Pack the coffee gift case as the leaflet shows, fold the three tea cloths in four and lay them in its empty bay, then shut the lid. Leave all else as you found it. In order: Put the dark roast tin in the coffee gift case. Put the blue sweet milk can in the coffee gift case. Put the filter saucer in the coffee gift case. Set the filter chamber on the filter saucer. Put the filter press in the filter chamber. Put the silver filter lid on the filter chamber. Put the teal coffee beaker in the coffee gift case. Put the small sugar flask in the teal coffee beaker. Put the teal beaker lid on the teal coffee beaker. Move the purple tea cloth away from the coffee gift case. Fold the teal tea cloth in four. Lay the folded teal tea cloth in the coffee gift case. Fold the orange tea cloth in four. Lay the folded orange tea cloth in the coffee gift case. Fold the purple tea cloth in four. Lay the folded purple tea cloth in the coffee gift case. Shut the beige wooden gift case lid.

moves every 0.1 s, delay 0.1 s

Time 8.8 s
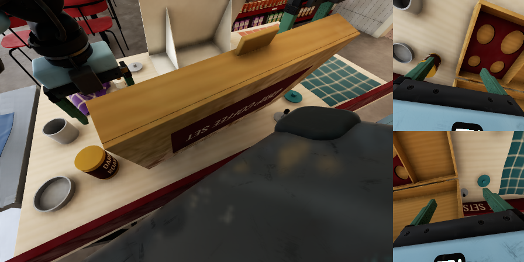C557 R561546343501600500584499555110e625503302 L454565307501600499584500555110e405520248 E467558

hold
E509490
E530464
E558432
E580406
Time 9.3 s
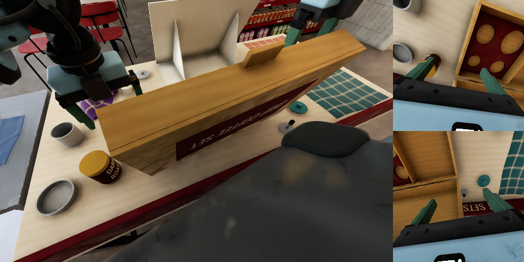C547 R576549331501600500591499542110e633506281 L465568311500600499591500542110e408523260 E476548

E588398
E577411
E551441
hold
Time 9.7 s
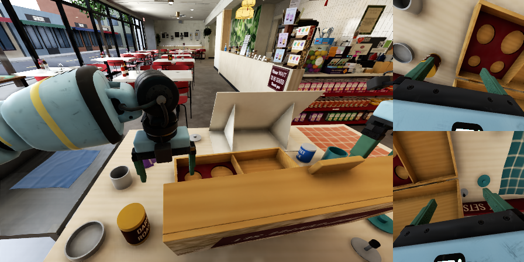C527 R603556301501600500599499513110e642513236 L490575315500600499599500513110e421530284 E493527

hold
hold
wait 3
E501500
E514502
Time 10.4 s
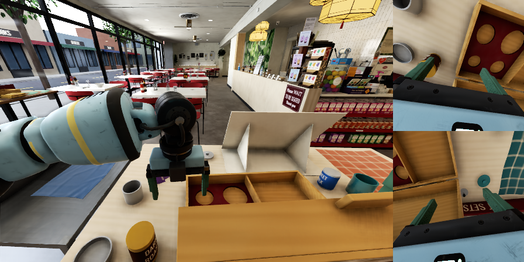C525 R604556299501600500599499511110e642514233 L492576315500600499599500511110e422531285 E494526

E540507
E573513
E605519
E629524
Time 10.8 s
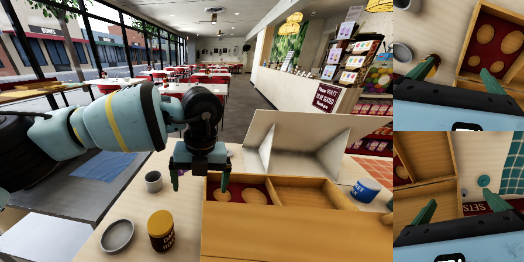C528 R619555271501600500599499485110e639513198 L514575315500600499599500485110e439530304 E509528

E642526
E642526
E628523
E602518
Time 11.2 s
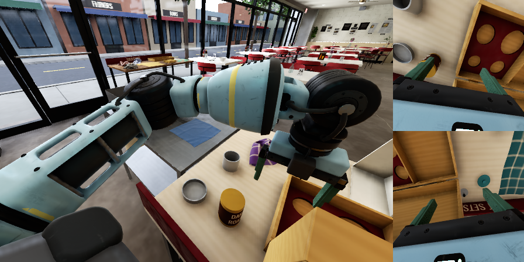C534 R622553198501600499573499431110e597511127 L562572294499600499573500431110e494528328 E544535

E567512
hold
hold
hold
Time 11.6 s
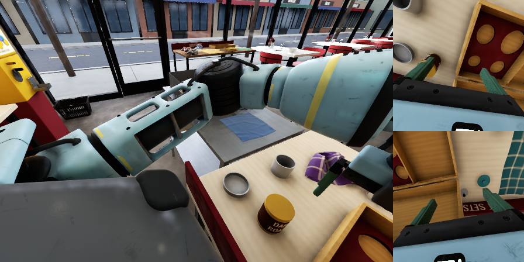C537 R612552172500600499555499416110e571510108 L575571279499600499555500416110e516527328 E557537

hold
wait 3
E494500
E479500
E455500
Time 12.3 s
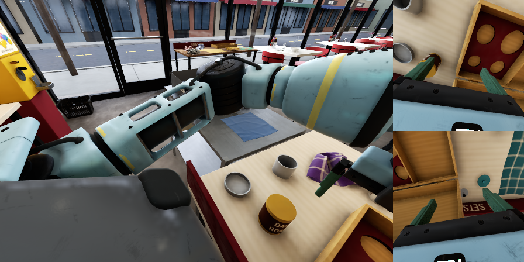C537 R613552175500600499557499418110e574510110 L574571281499600499557500418110e514527328 E556537

E428500
E402500
E378500
E358500
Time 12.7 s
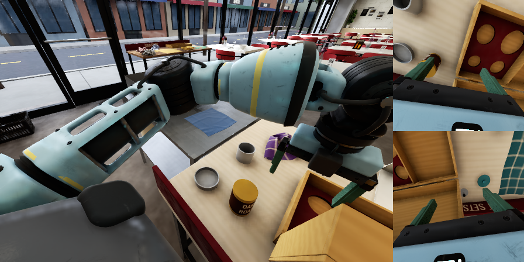C537 R626552219501600499583499444110e613510145 L550571304500600499583500444110e477527325 E534537

E343500
E332500
E327500
E327500
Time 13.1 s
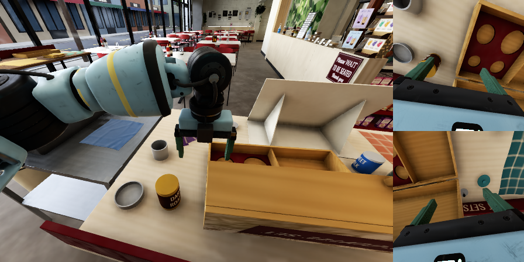C537 R603552302501600500599499512110e642510237 L490571317500600499599500512110e421527285 E493537

E333500
E344500
E359500
E379500
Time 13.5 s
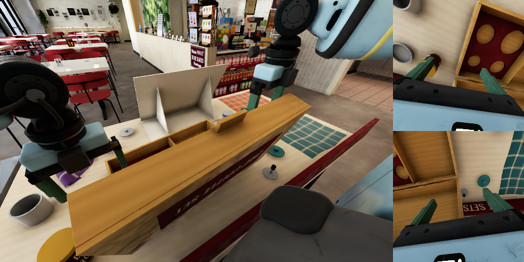C537 R533552350501600501568499573110e604510325 L437571288501600499568500573110e405527219 E453537

E403500
E430500
E459500
hold
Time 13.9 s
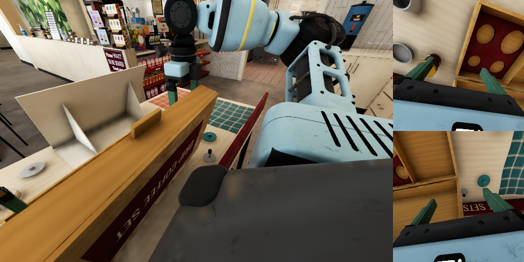C537 R489552352500600501538499593110e565510355 L421571262501600500538500593110e415527186 E433537

hold
hold
hold
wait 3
R500497500 L500497500
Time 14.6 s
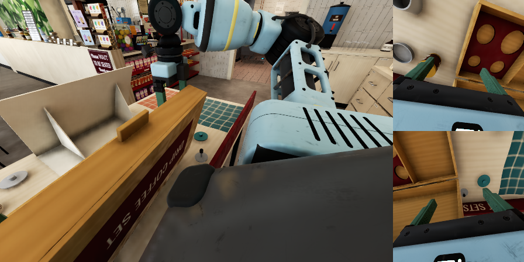C537 R486552352500600501536499593110e562510356 L420571260501600500536500593110e416527184 E431537

R500492500e501491499 L500492500e500499501
R500486500e502484498 L500486500e501495501
R500482500e502479497 L500482500e502489501
R501478500500500500500e502477496 L500478500500500501500e502486501
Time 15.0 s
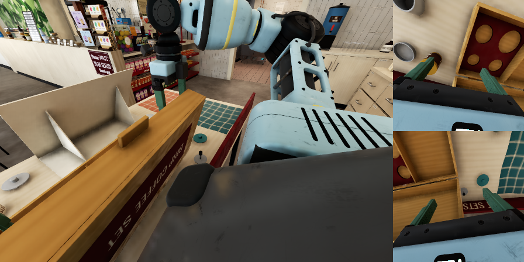C537 R485551352500600501536499593110e561508356 L419570260501600500536500593110e415529185 E431537

R500476500e502476496 L500476500e503484501
R500479500e501477497 L501478500e503484501
R500481500e502478498 L500480500e503484500
R500480500500500501500e502478498 L499480500e503482500
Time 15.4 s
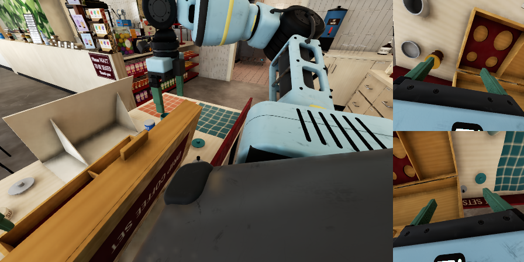C537 R483550353500600501536499593110e559506355 L417569261500600500536500593110e414530186 E431537

R500479500e502477497 L500479500e503481500
R500480499e501477497 L501480500e503482500
R500481500e501478498 L500481500e503482500
R500480500e501477498 L500480500e504480499
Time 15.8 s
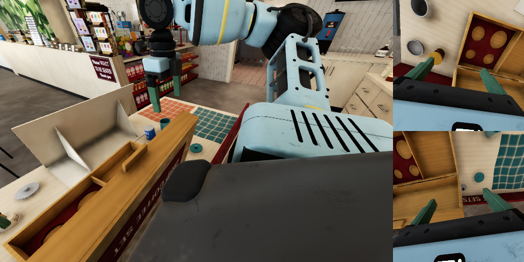C537 R480550354499600501536499593110e557507355 L414569262500600500536500593110e413532187 E431537

R500478500e501475497 L500478500e504479499
R501479500e502475497 L500479500500500501500e505480499
R501480500e502475497 L500480500e505479499
R500479500501500501500e502474497 L500479500e506478499
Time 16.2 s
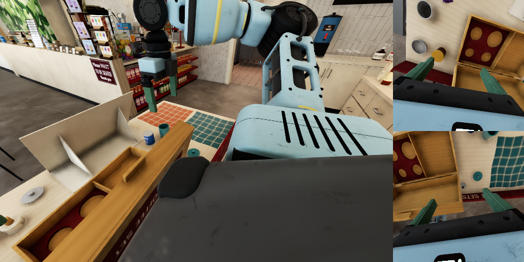C537 R477551356499600501536499593110e554505355 L411569263499600500536500593110e412532188 E431537

R500479500e502473497 L500479500e507478499
R500478500e501471496 L501477500e508476499
R500479500e500471495 L501479500e509477499
R500480499e500472495 L500481500e510478499
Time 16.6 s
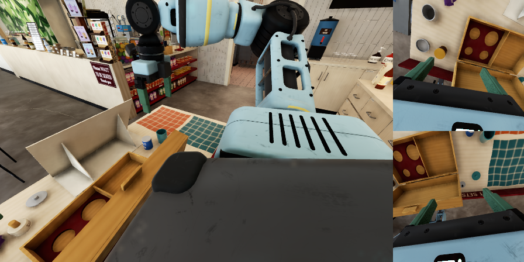C537 R471552358498600502536499593110e549504355 L405571266499600500536500593110e409533191 E431537

R500482500e500473495 L499483500e511479499
R499485500499500500500e499474495 L500485500e512481499
R499490500499500499500e497475495 L500491500500500499500e513484500
R498496501e496483497 Le511491501
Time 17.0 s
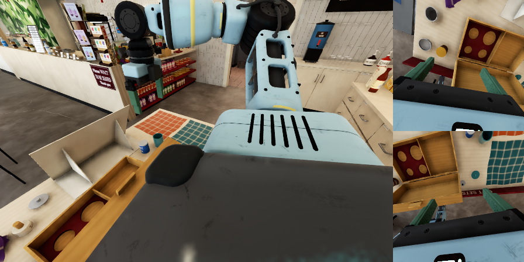C537 R462556361499600501536499593110e540502356 L397575269500600500536500593110e406535194 E431537

R498501501500500499500 L499503500500500499500
hold
hold
hold
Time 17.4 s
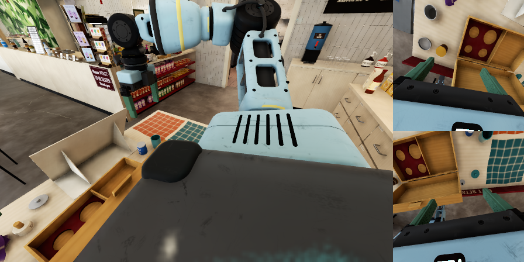C537 R460559362501600501536499593110e537502357 L395578269501600500536500593110e405537195 E431537

L501497500500500500500
E503500
E519505
E549514
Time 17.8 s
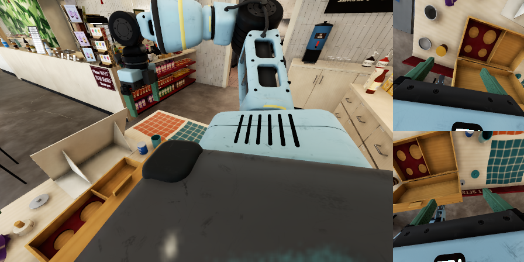C537 R462558363500600501537499593110e539502356 L395578272501600500538500593110e405537197 E432537

E583523
E612531
E629536
E631537
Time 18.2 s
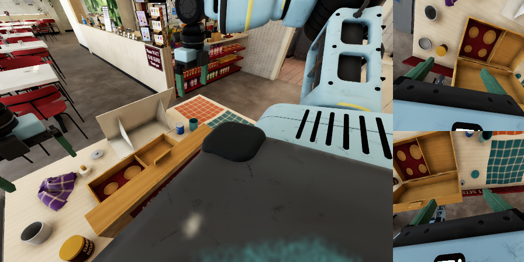C544 R520556369501600501572499569110e588500332 L422575313501600499572500569110e400534241 E456544

E616533
E588524
E552514
R500500500
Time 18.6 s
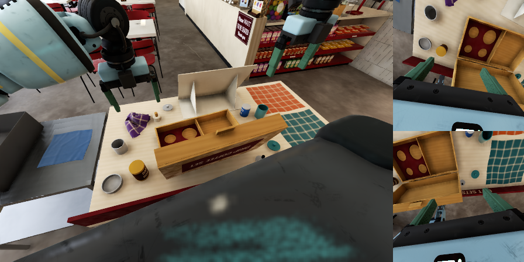C550 R576554351501600500594499533110e622498288 L464573341501600499595500533110e413532285 E481551

hold
hold
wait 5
R500500501
R501500503502500500500
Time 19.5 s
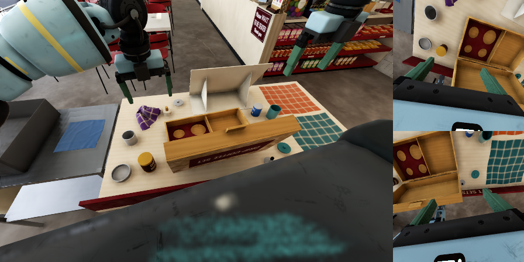C551 R580554349501600500595499530110e623498285 L467573343500600499595500530110e415532288 E483552

R501500505503500501500
R502500507503500501500
R503501509504500501500
R503501510505500501500
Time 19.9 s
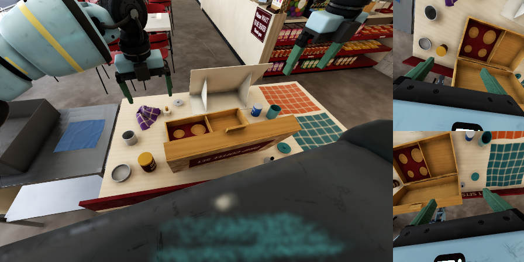C551 R580554351500600504595499530110e624499285 L467573343500600499595500530110e415532288 E483552

R503500511506500502500e502501497
R504500513507500502500e502500496
R504500515508500502500e503502497
R504499516509500502500e505503496
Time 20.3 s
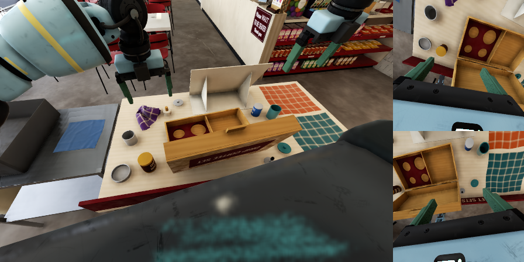C551 R582554356497599514595498530110e626499283 L467573342500600499595500530110e415532288 E483552

R505500518509499502500e505504497
R506499519510499502500e505504497
R507498521511499501500e505505497
R507496522512499501500e505505496
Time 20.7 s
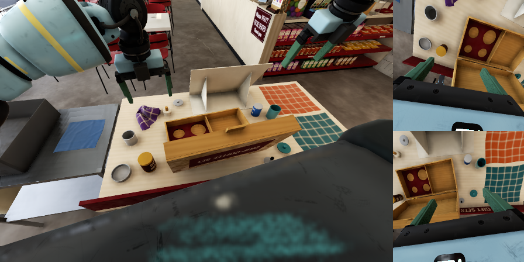C551 R584554365494596528595497531110e627501283 L467573343500600499595500530110e415532288 E483552

R508497522513499502500e506506496
R508495522514498502500e507506494
R509493523514497501500e506506496
R509494524514497501500e506508497
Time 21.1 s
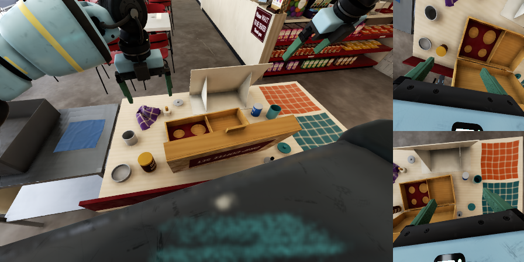C551 R588552376490587548594492533110e630504281 L467573343500600499595500530110e415532288 E483552

R509491525516497501500e507508495
R510490524516497500500e507509496
R510488522517496500500e507509496
R509487522518496500500e506508496
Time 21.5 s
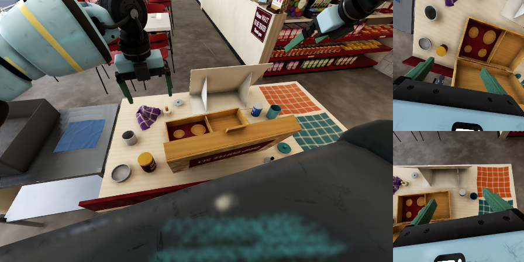C551 R592548385487576564592486535110e633508280 L467573343500600499595500530110e415532288 E483552

R508486521518495499500e506509496
R508485520518495498500e506510497
R508483519519494498500e506510496
R506483516519493498500e507511495
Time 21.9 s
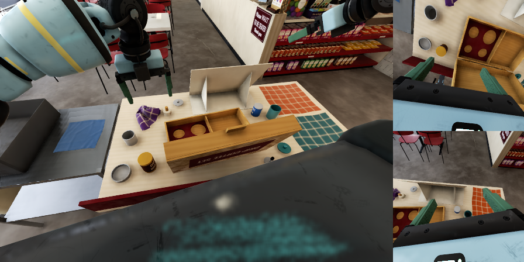C551 R596541395481553583588472538110e635511278 L467573342501600499595500530110e415532288 E483552

R505483514519493498500e506511497
R503481512520493497500e506512497
R501483509520492496500e506513498
R498483505520491496500e506514498
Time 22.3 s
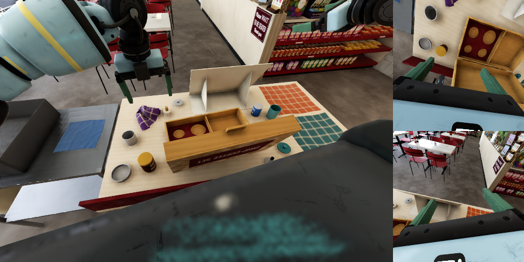C551 R597534400474531591583459538110e638517277 L467573342501600499595500530110e415532288 E483552

R497482502521490495500e506514497
R494486499520489495500
R492486495521489495500
R489487491521488494500
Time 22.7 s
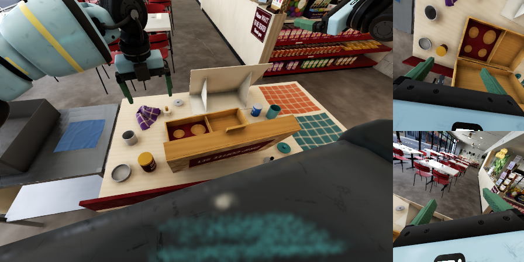C551 R594527400460505592574442535110e640523276 L467573343500600499595500530110e415532288 E483552

R486490487521487494500e503514501
R484492483521486494500e504517499
R481496479521485494500e503517501
R479498475521484493500e502516502
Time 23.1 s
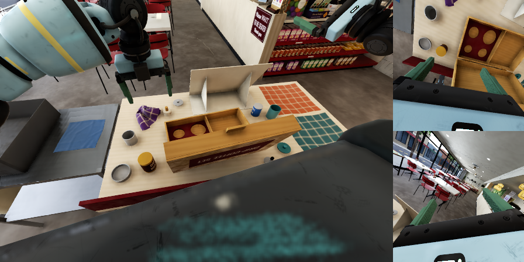C551 R588524394442482579561426528110e642529276 L467573343501600499595500530110e415532288 E483552

R478503471520483493500e502517501
R478506467520482494500e501517503
R479510464520481494500e500518504
R482513464519480495500e499522506
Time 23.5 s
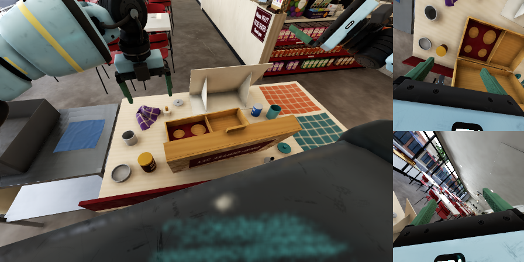C551 R578525380422468553547413517110e642536277 L467573342500600499595500530110e415532288 E483552

R489511472515481497500
R500506493507487500500e494533514
R510497518497495503500e490532521
R515488534491500506500e486529525
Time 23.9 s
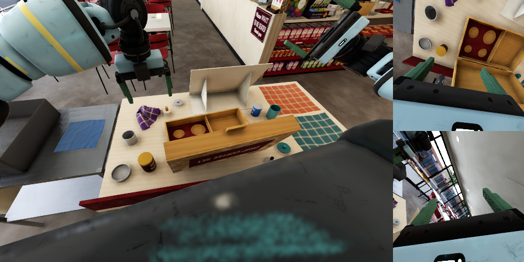C551 R575529373411464529541410513110e640549283 L467573343500600499595500530110e415532288 E483552

R515483541488502509500e483523526
R514482543485503511500e481518528
R511480544484503512500e478514529
R508479544484502513500e475509531
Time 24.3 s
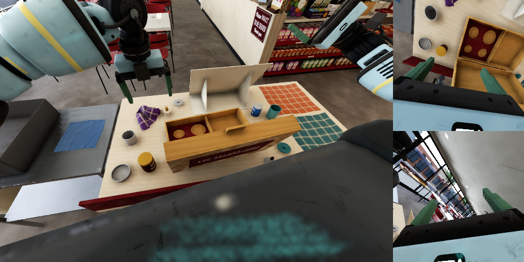C551 R581522391417459539553420528110e631558296 L467573343500600499595500530110e415532288 E483552

R504477544484501514500e473504533
R500474543484499516500e469500534
R496468541485497520500e464497535
R492464534489494524500e460494534
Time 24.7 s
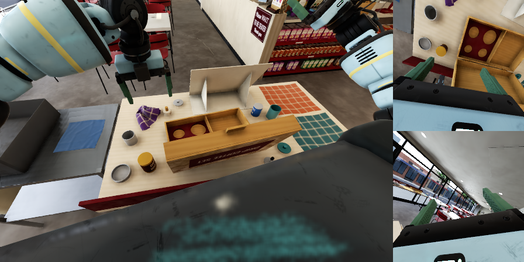C551 R582511409427452548568442545110e617558311 L467573342500600499595500530110e415532288 E483552

R488470528492492526500e457496531
R486475523494490527500e455496527
R483481520495488527500e454495524
R477486519496487527500e452493522
